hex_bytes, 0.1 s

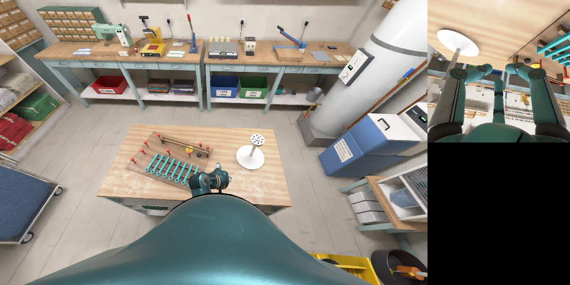R 34 718 308, 10 78 62, -93 -16 35, 29, tips 0 -23 152, 20 12 152, -19 11 152. Base. Head 3 55. Camera 1697, 0 82 58, 100 0 0

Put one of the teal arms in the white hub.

85489385278E806A20CD2800800800800800800800800800800800800800800
